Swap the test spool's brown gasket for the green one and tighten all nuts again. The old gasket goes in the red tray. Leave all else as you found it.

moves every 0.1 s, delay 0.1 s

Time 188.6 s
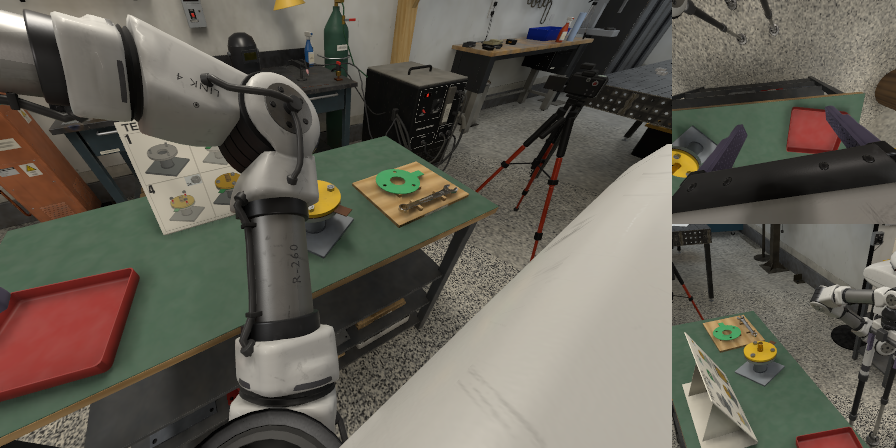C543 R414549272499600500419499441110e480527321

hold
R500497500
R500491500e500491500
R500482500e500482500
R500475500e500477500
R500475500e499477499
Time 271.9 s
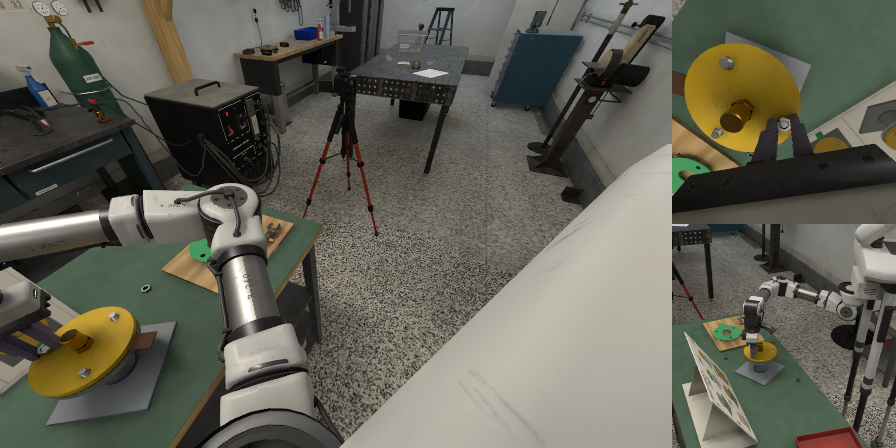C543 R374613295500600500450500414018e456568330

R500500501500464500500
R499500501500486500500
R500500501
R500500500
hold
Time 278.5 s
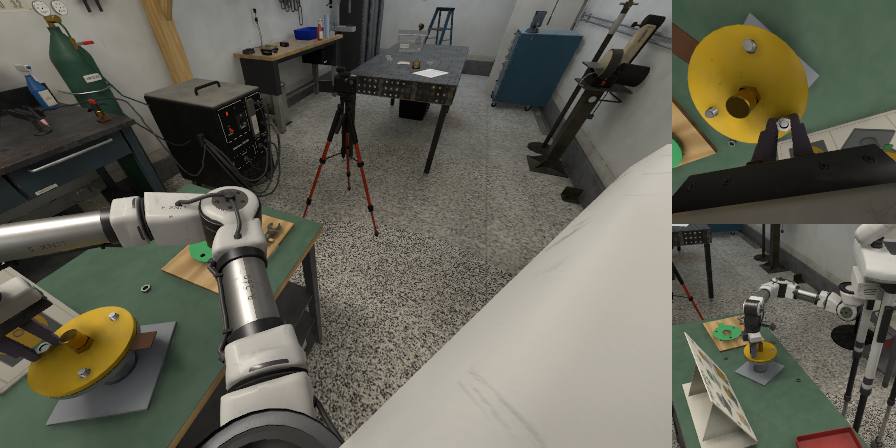C543 R373612295500600500469500405018e456567330

hold
hold
hold
hold
hold
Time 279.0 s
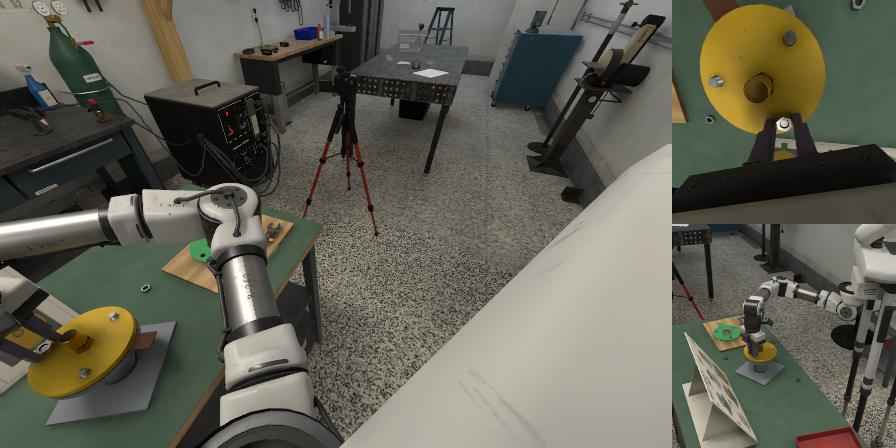C543 R374612295500600500490500400028e456567330

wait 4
R500500499
hold
hold
hold
R500499500500524500500
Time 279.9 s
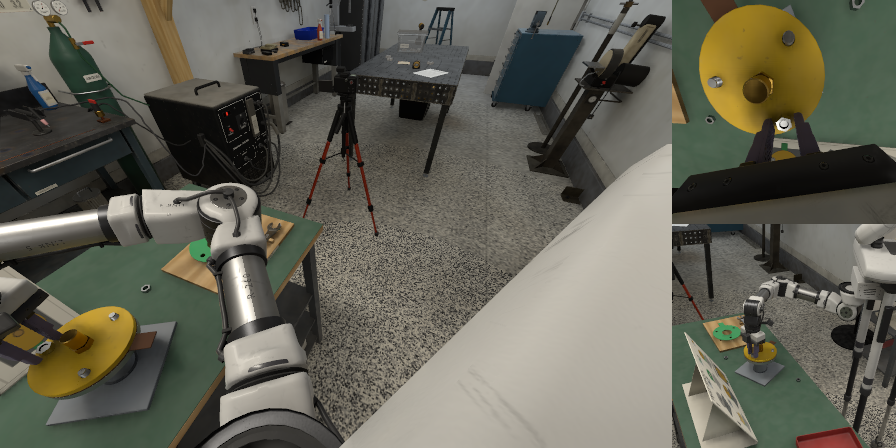C543 R374612295500600500490500400028e456567330

R500499500500548500500
R500499500500559500500
R500500500500560500500
R500501500500560500500
R500500500500560500500
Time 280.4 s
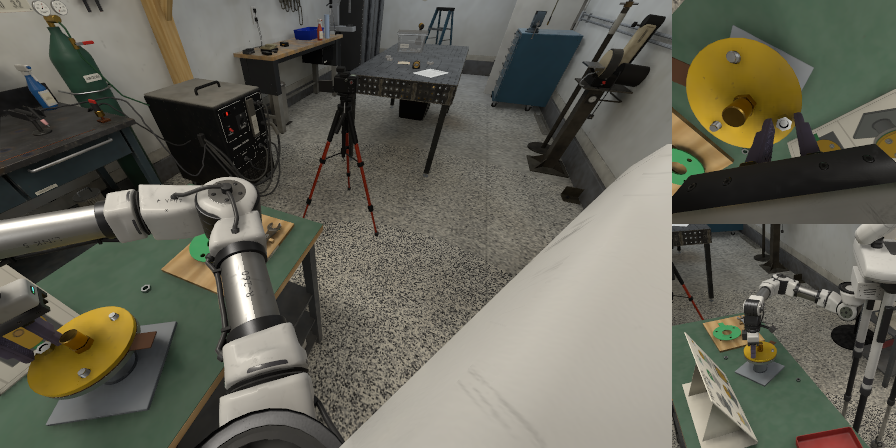C543 R373612295500600500411500453028e457563330

R500500500500560500500
R500500500500560500500
R500500500500560500500
R500500500500560499500
R500500500500559499500
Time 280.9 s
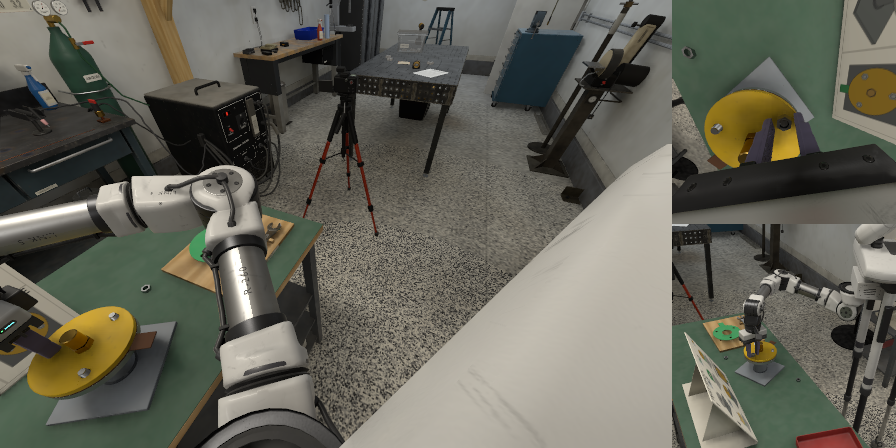C543 R373612295500600500412500548028e458557329

R500500500500559500500
R500500500501560500500
R500499500501560500500
R500499499500560500500
R500500500500560500500
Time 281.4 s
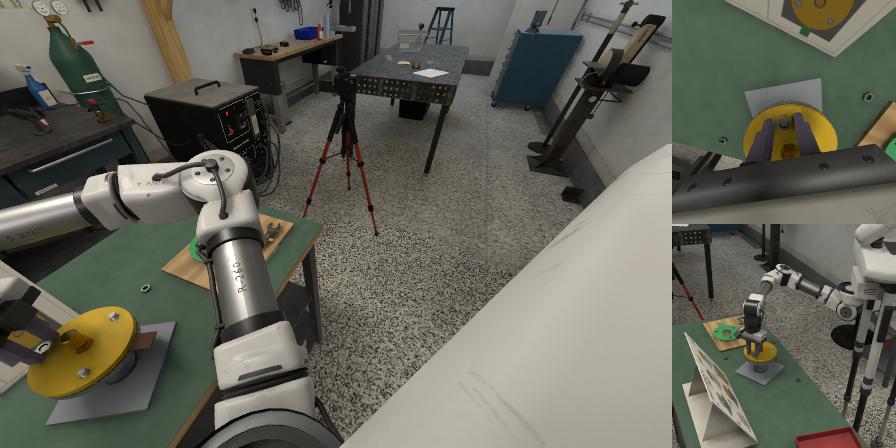C543 R373612295500600500502500600028e458549327

R500501500500560500500e500499500
R499500500500560500500e501504502
R500500500500560500500
R500500500501560500500e500501500
R500499500501559500500
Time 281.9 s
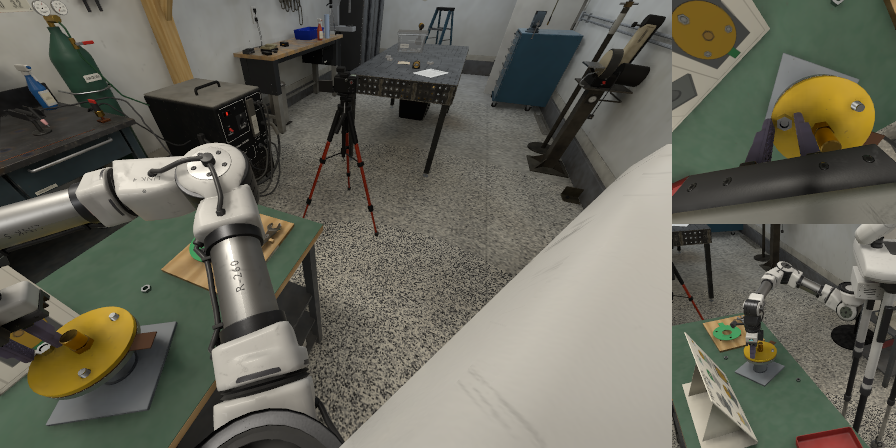C543 R373612295500600500590500544028e459548326

R500500500500559500500e499501500
R500500500500560500500e499504501
R500501500500556500488
R500500500500536499500
R500499500500514500500
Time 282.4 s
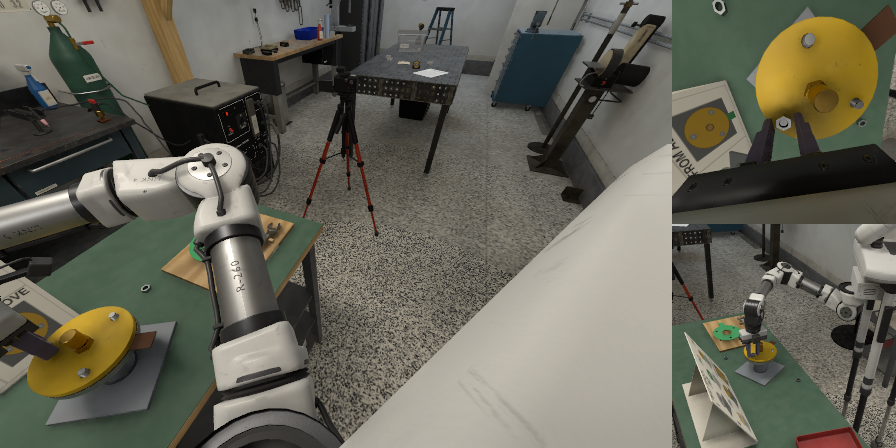C543 R374612295500600500584500446028e458547326

hold
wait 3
R500500500500500500497
hold
hold
R501500500500475500500
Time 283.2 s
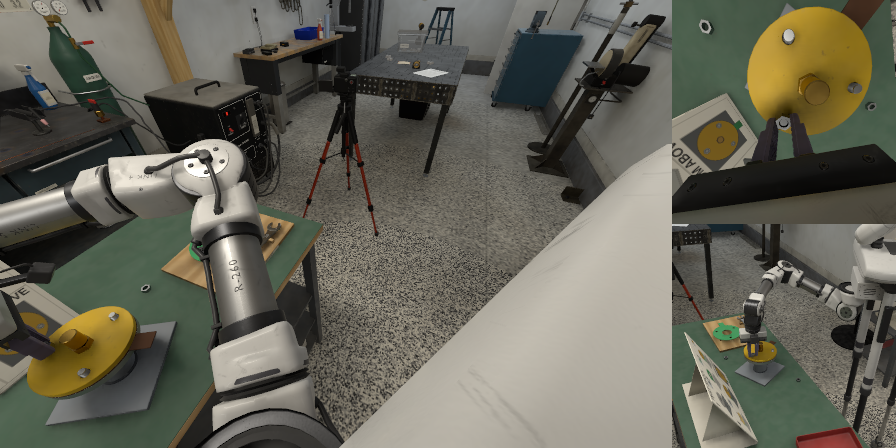C543 R373612295500600500581501442018e458547326

R501500500500450500500
R500500500500440500500e499518506
R500500501500439500500
R500500501500439500500
R500500501500439500500
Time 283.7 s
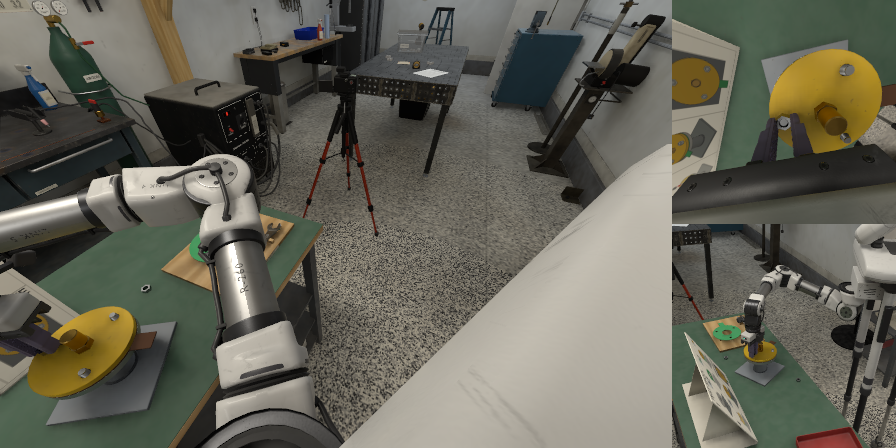C543 R374612295500600500592500538018e458555328

R500500501500439500500
R500500501500439500500
R499500500500439500500
R499500500500439500500
R499500500499439500500
